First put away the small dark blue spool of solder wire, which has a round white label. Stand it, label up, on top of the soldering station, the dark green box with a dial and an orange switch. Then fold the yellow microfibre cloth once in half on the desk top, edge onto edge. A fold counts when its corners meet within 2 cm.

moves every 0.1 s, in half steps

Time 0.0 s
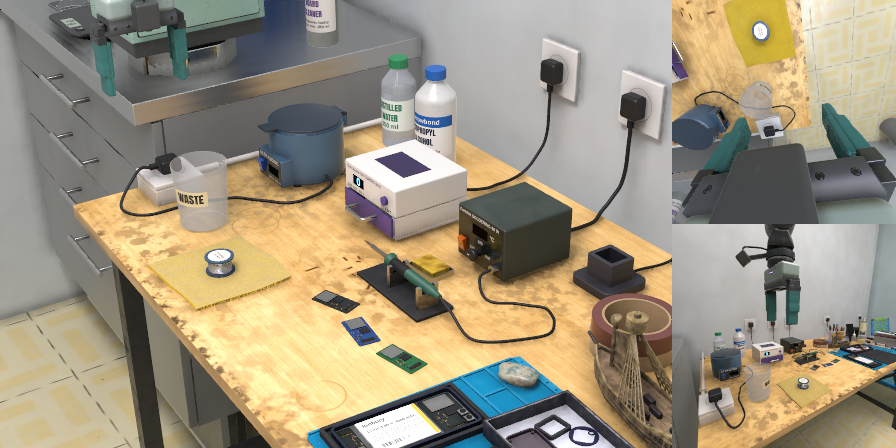C528 R429636610500600500413500450094e423513661

hold
R505510495498496498500
R510526487495488493494
R517544478490478488500
R524556473486472484496
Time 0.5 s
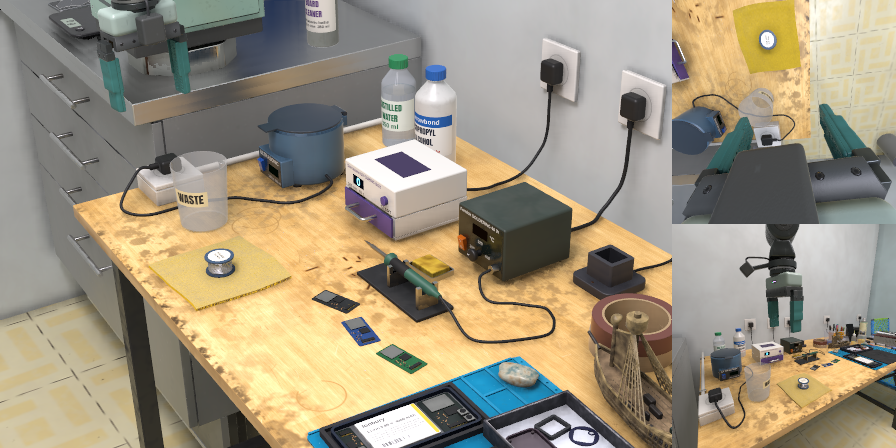C528 R432642607506600495419502441084e421516658

R529564470486470482500
R529564470484470482496
R529562468484468482500
R529562470484468482496
R529564470484468482500
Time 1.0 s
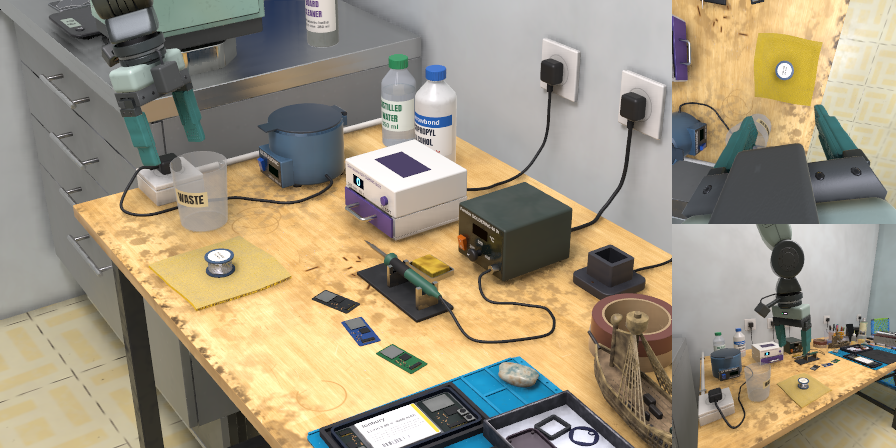C528 R439658599524596487439505421076e407532648

R529564470484470482496
R526564471484470482500
R526562471484470482500
R524554475486472484500
R519540480490480488500
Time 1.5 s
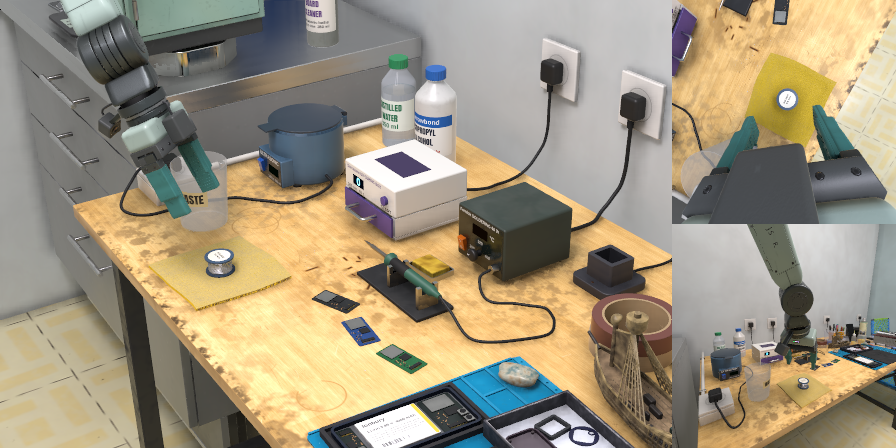C528 R446674592542589484462501407072e392556643

R512524490493488493500
R505510497498496498497
R500502498500500500497
R500498500500500500497
hold
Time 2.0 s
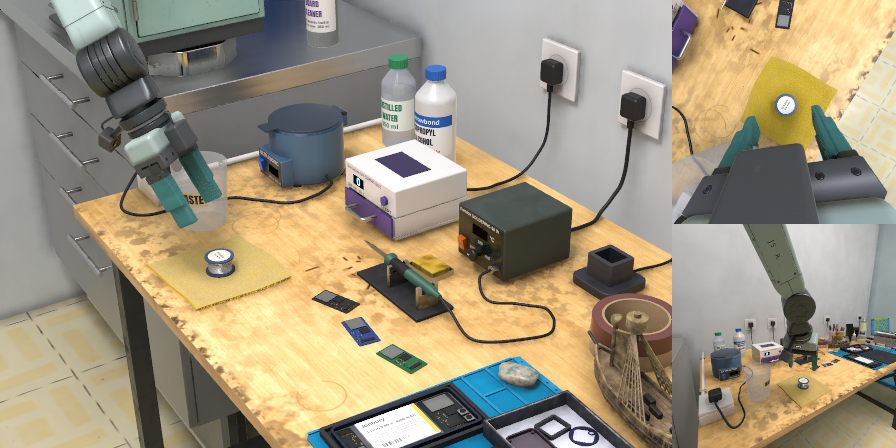C528 R446675591544588484465500406069e390561643

hold
hold
R509520495
R517538492
R523556491
R524560489
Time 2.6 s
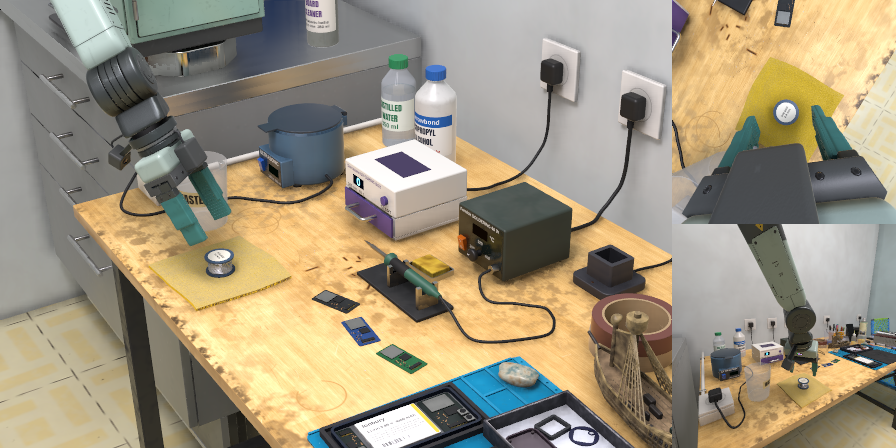C528 R450684589544588484465500406069e393567641

R517558492
R511550495
R502542498
R502532500
R500518500
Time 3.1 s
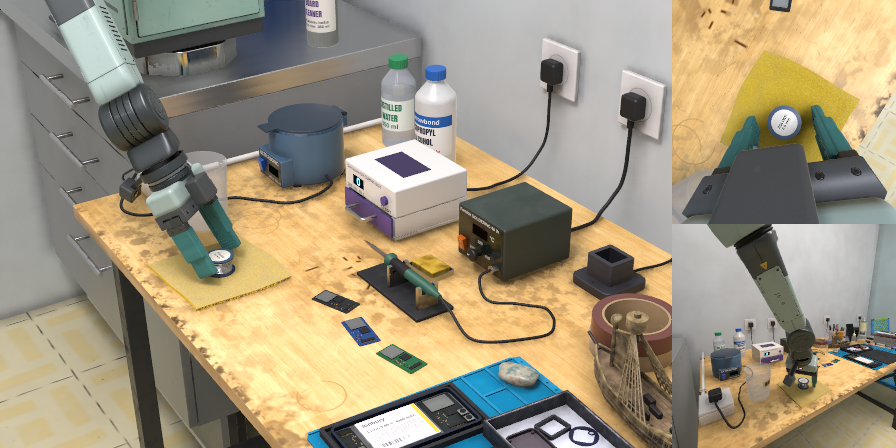C528 R452695589544588484465500406069e396579640

hold
hold
R500498500500500500460
R500500500500500500460
R500500500500500500460
R500500500500500500460
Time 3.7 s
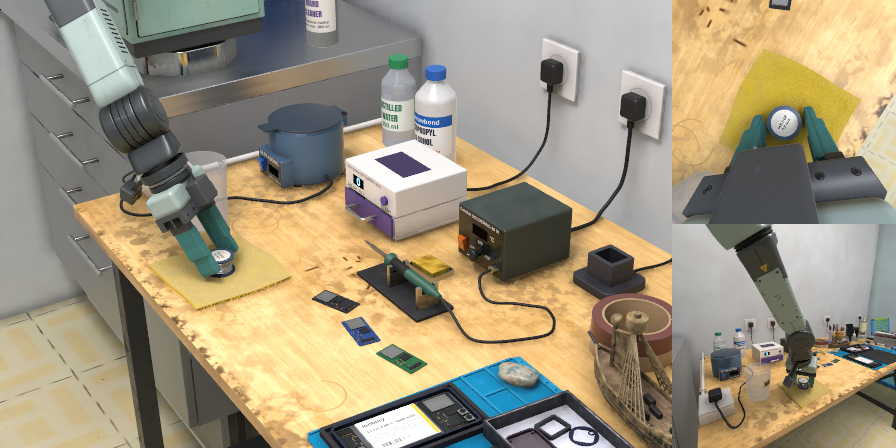C528 R452695588544588484465500406044e396580640

R500500500500500500460
R500500500500500500490
R500500500500500500490
R500500500500500500490
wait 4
R506472499
R516442500
R535416499500502500500
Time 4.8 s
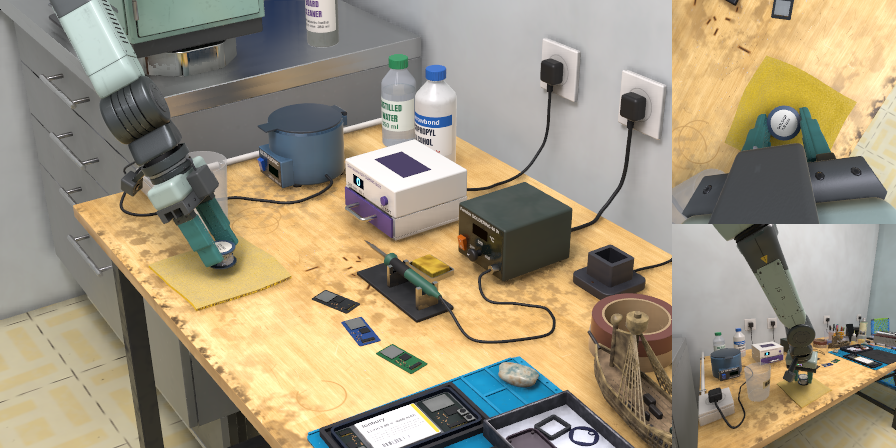C528 R453690588544588484465500406040e397575640

R554412502500504500500
R578424503500506500500
R596442505500508500500
R606462505500510500500
R609472503500512500500
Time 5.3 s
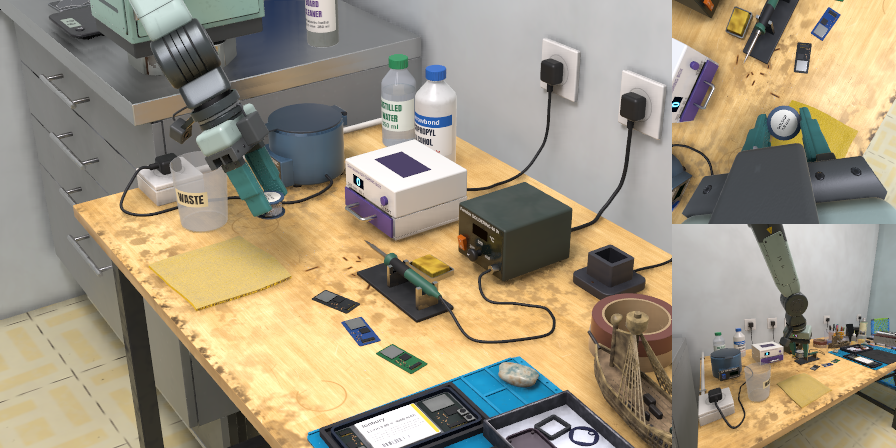C528 R473672589543588481460500409040e414558639

R613476502500512500500
R615476502500512500500
R611478503500510500500
R613480504500510500500
R615482504500508500500
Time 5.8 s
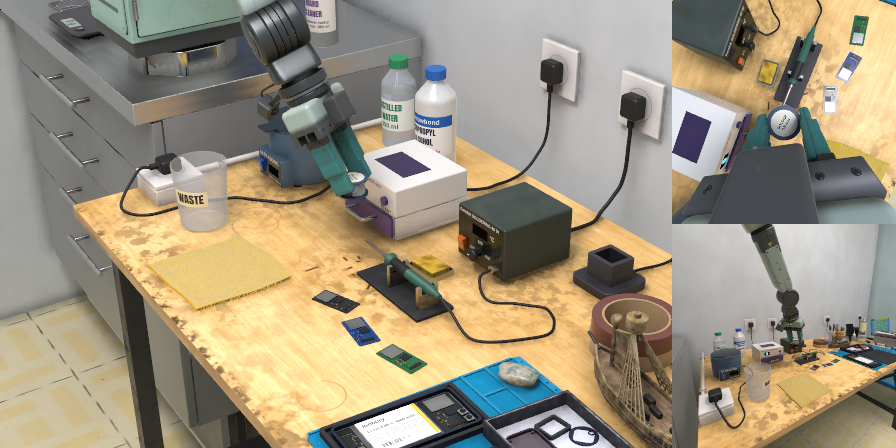C528 R503667590541588477451500413040e441554643

R613488504500506500500
R615492504498506500500
R619494505
R613500504500502500500
R609502503500502500500
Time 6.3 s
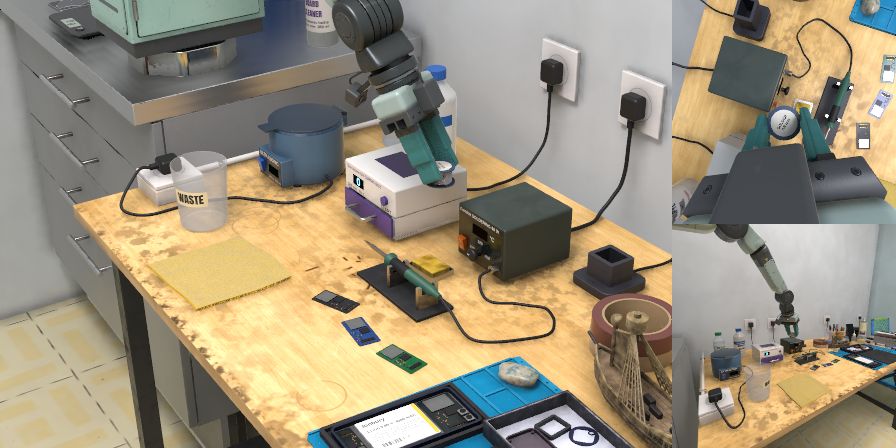C528 R532665591540588475447500415040e466561651

R588504504
R564502503
R534502501
R512500500
hold
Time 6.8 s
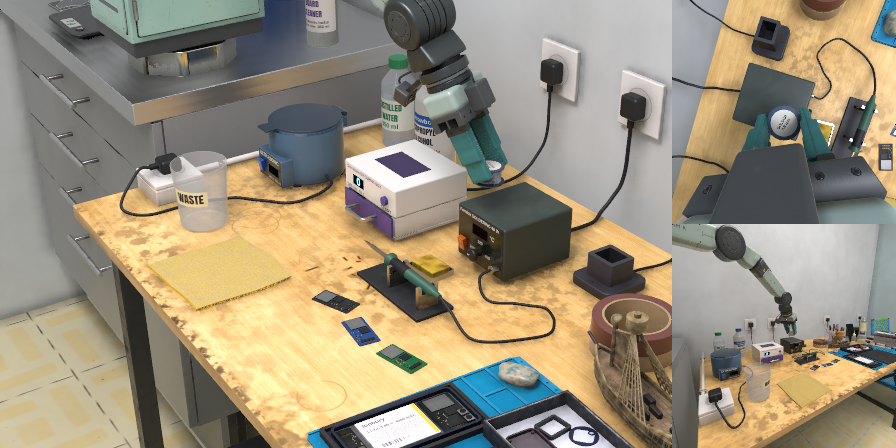C528 R547666591539588475447500415040e475572657

hold
R516510504
R531522508
R539534510
R534536505
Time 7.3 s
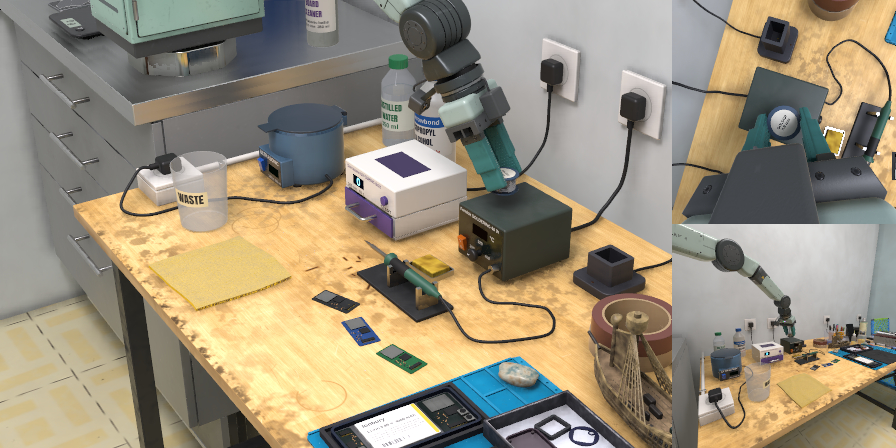C528 R552670593539588475447500415040e478580659

R520536505
R510530503
R502516500
hold
hold
R498502500500500500520
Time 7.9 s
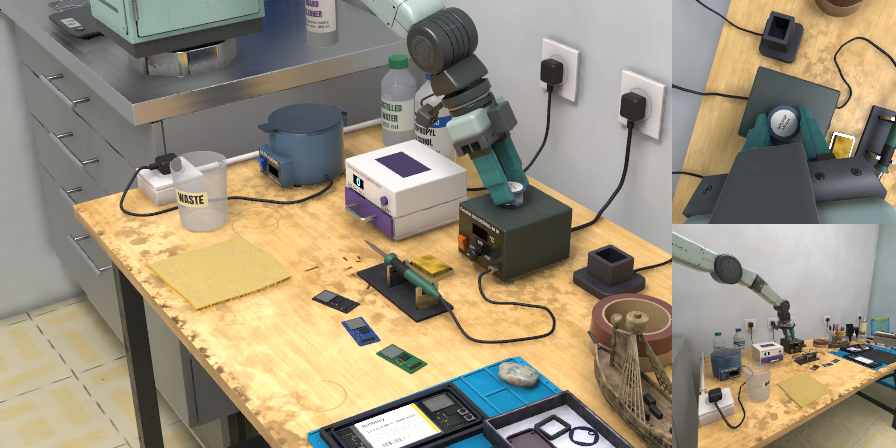C528 R554675593540588475447500415040e479591662

hold
hold
R500502500
hold
hold
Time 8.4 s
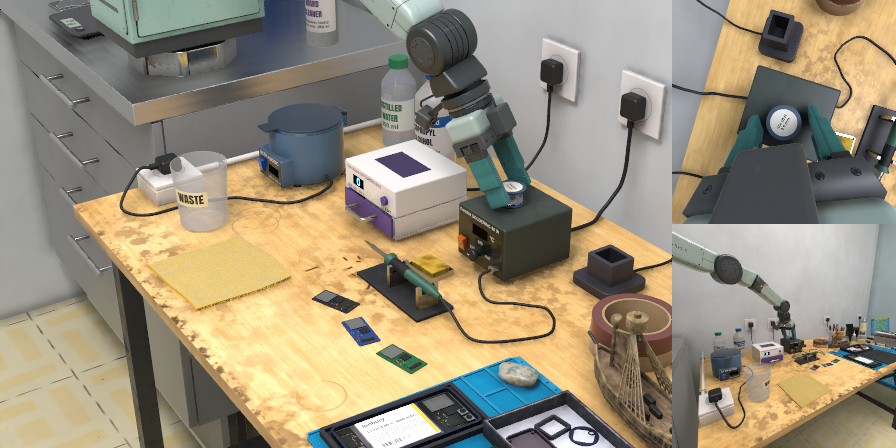C528 R554675593540588475447500415060e479591662

R498486500
R494462503
R473442506504502503495
R444438510507508507500
R416458508512514512490
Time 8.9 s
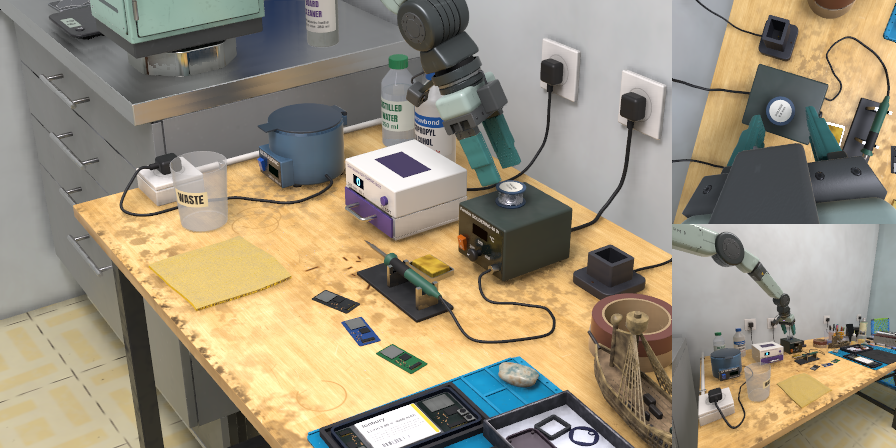C528 R549666594538589476445501417055e477572659

R396482506516520516500
R388506504518522519493
R385510502520522519500
R385512502520522519493
R384512504520522519500
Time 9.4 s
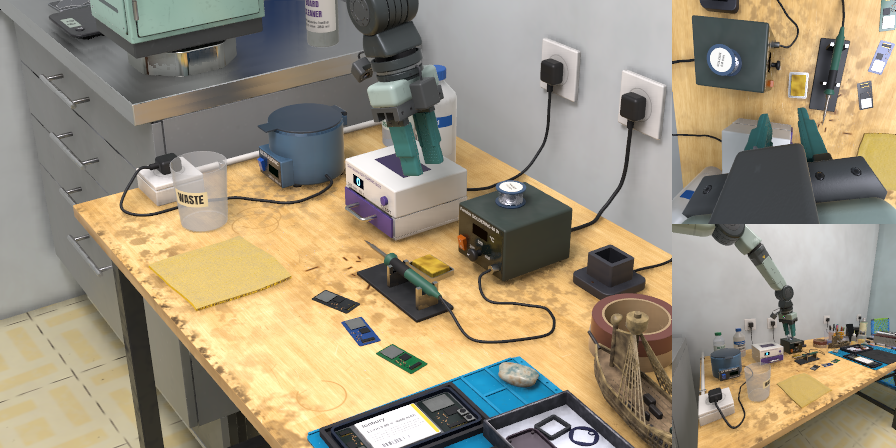C528 R521665595520597484430503429035e470557655

R388514504518522519494
R387518502516520518500
R391522503514516514496
R391526501512514512500
R393532501511512510500
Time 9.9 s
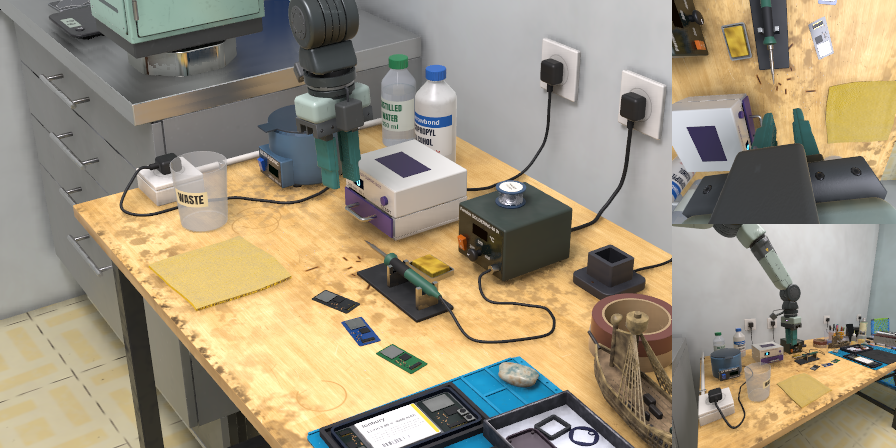C528 R493670596505600495419502441025e462554651

R395540501509510509500
R403542500505508507500
R405548501
R419544501502502502497
R435538501
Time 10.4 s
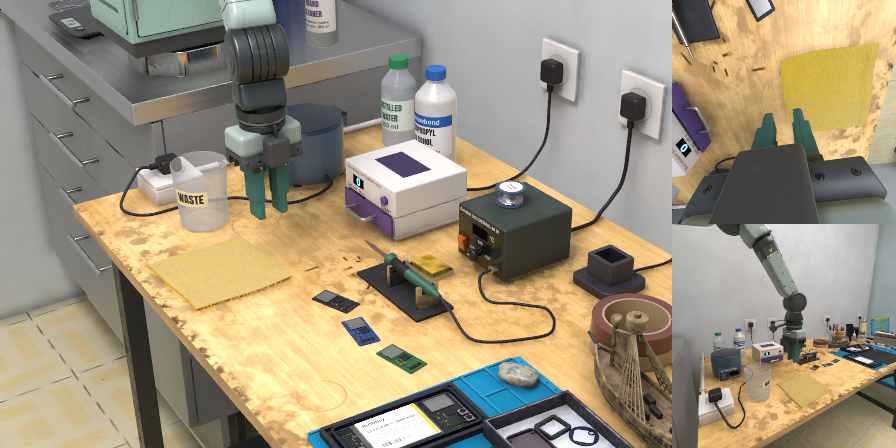C528 R467681596500600500416500447025e451558645

R464522499
R484510500
hold
hold
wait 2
R506524503500498500500
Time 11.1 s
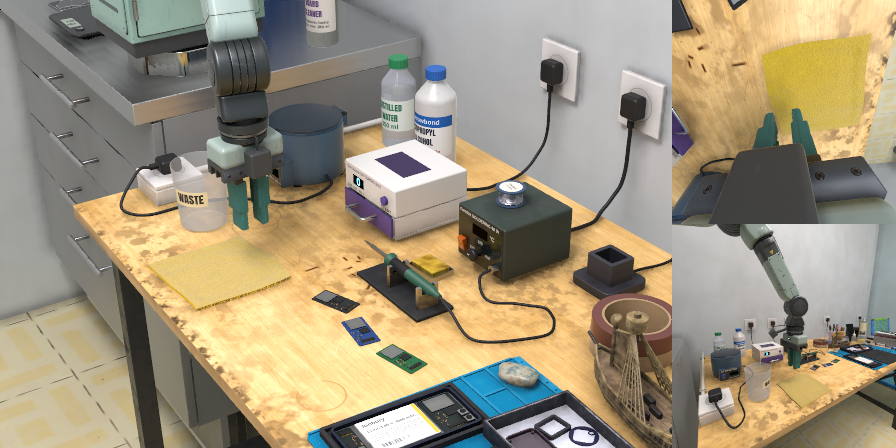C528 R463684596500600500416500446022e448560643

R511546508
R512562512500498500500
R511556506
R506548503
R502534500
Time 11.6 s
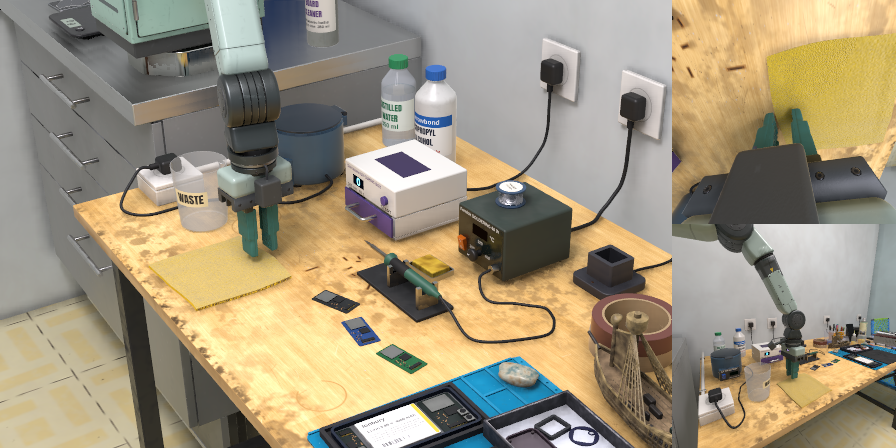C528 R465697598500600500416500445022e450571643

R500518500
hold
hold
R500504502500500500490
hold
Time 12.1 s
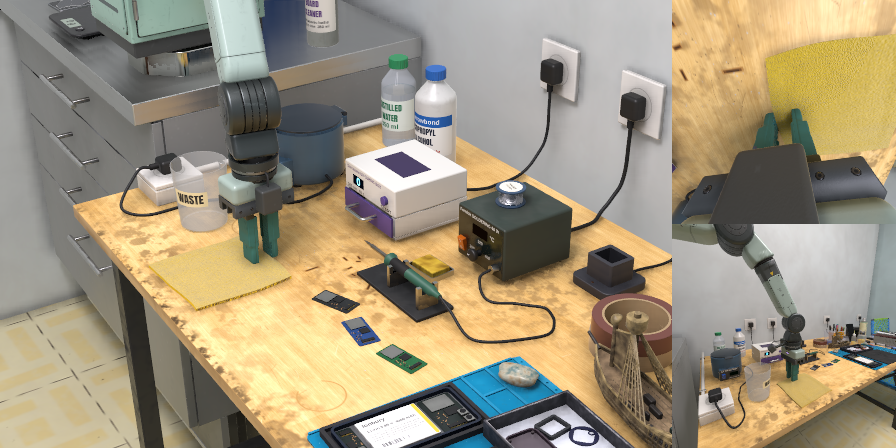C528 R465698598500600500416500445014e450573643

hold
R500504502500500500497
hold
hold
R500504502500500500495
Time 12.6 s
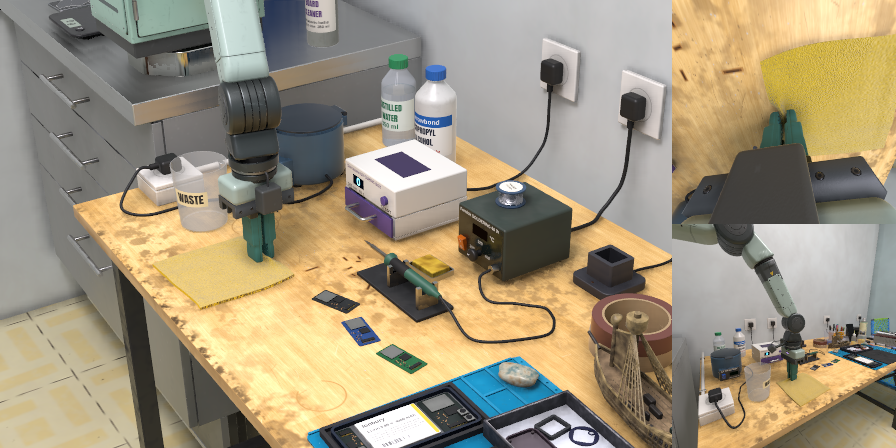C528 R465698598500600499416499445005e450573643

hold
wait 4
R498484500507500491500
R494464499515500482500
R485450492518500474500
R482450487518500472500
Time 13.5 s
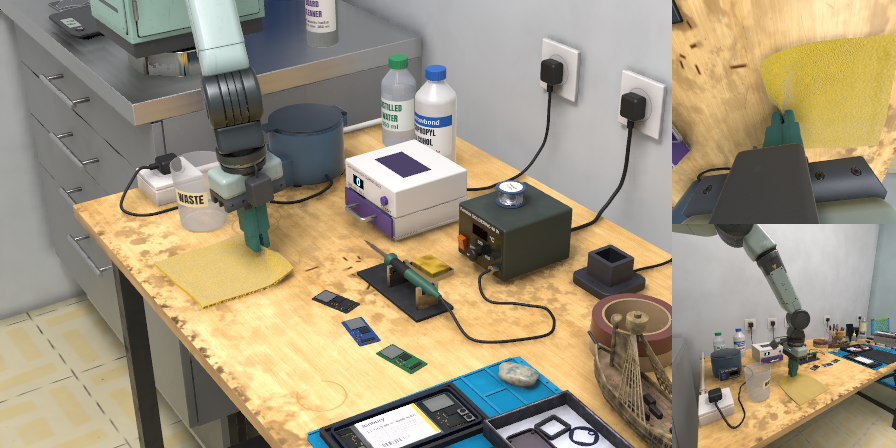C528 R464693597510599507417512446004e441570640

R475454480516500472500
R469460477514500474500
R459470474512498475500
R456480472511498479500
R456494472508500483500
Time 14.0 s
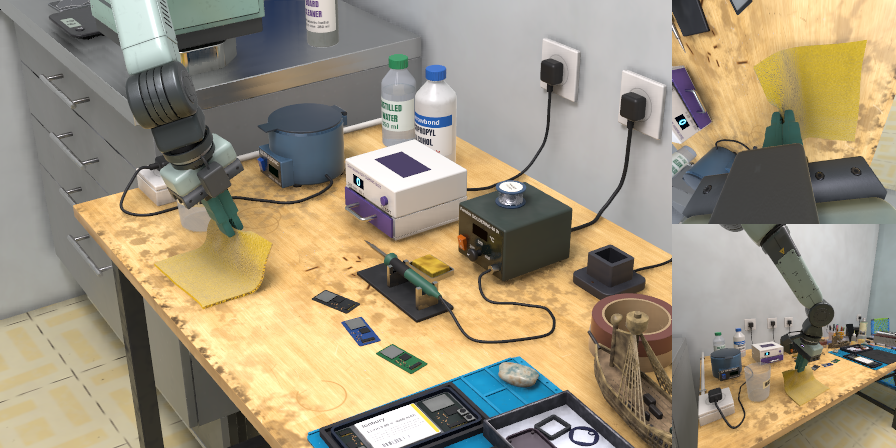C528 R455684591531593518423536448004e421572637

R454504469506500487500
R458516472
R459526474501500496500
R467534479
R474536484
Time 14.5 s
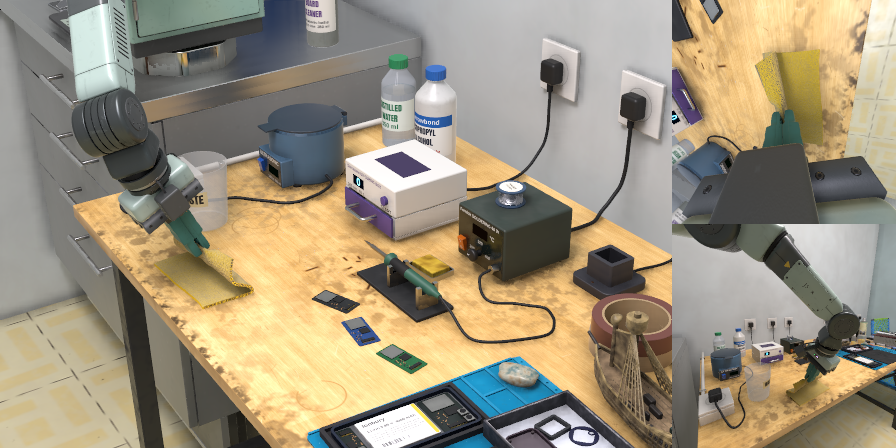C528 R444688585537590521425543449004e414587638

R484534488498500500500
R487532490
R493520495
hold
hold
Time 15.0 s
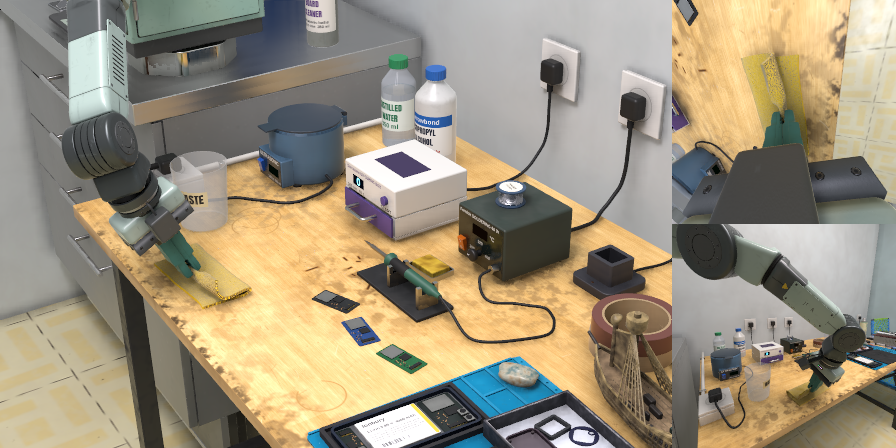C528 R442694583538591520425542449004e416599641

hold
R500500500500500500512
hold
hold
hold
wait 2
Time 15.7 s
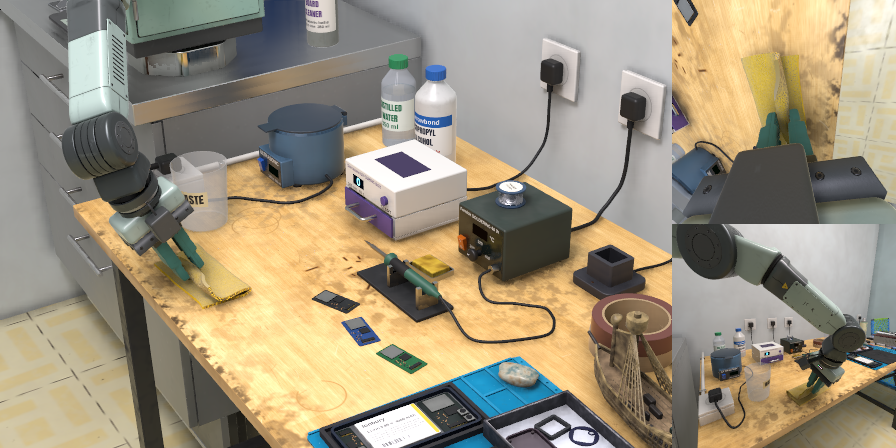C528 R442694583537591520425542449016e416599641

R498496500
R494480497
R489460494500500500509
R487440492500500502500
R489430494501500504526
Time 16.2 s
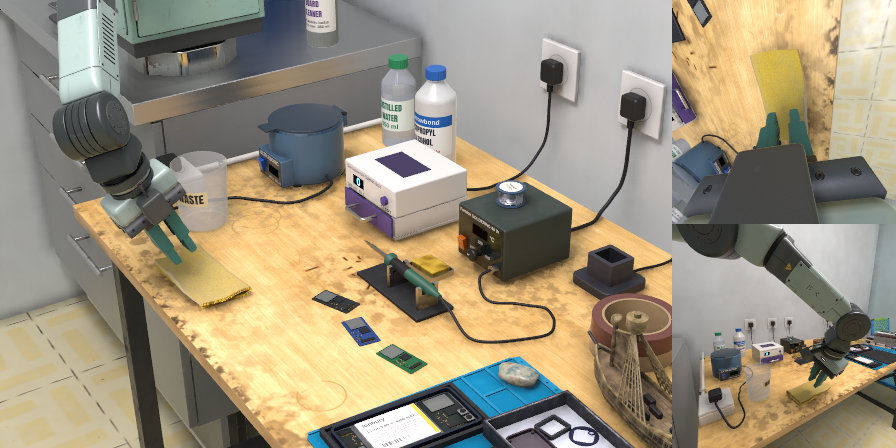C528 R440685582537591520425542449022e413590639

R492418497501500508500
R494418499501500508521
R496432499501500508500
R498456500
R500478500
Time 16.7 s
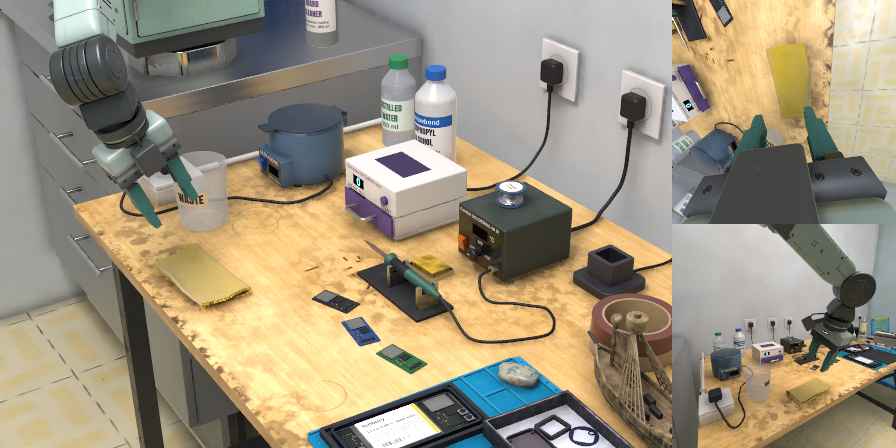C528 R438669581532593520423538449051e413571638

hold
hold
hold
hold
hold
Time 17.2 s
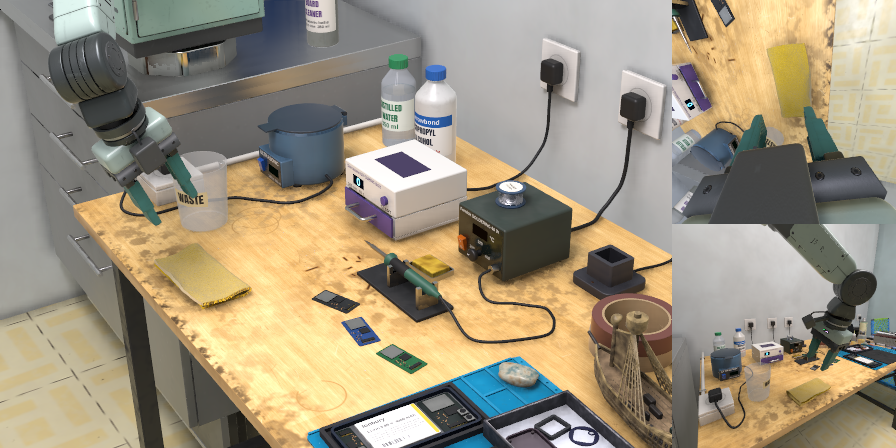C528 R438668581532593521423538449051e413570638

hold
hold
hold
hold
hold
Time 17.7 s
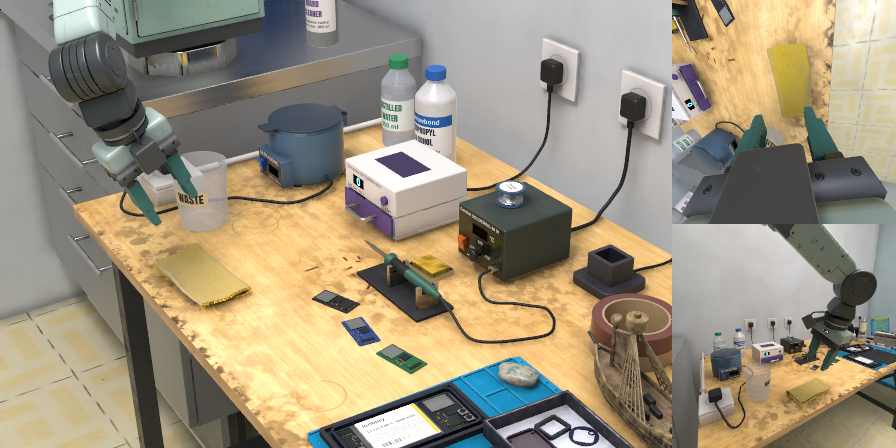C528 R438668581532593521423538449051e413570638

done
